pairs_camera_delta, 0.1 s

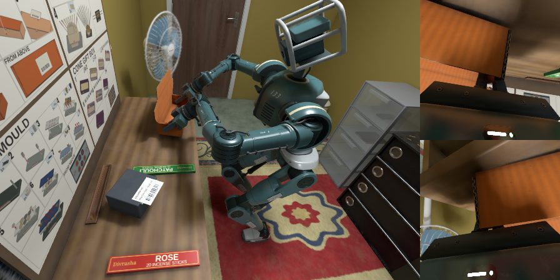R -186 -226 1186, -78 46 41, -5 61 -79, 9. L -199 -54 941, -78 46 43, -4 64 -77, 12. Base. Camera 634, 11 -76 -64

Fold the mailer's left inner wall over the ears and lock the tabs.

R: position x=+0 y=+7 z=+8 rotation rx=+1.0 ry=+0.3 rz=-0.5 grip=-9 | L: position x=-1 y=+1 z=-1 rotation rx=-0.1 ry=+0.0 rz=+0.0 grip=-4
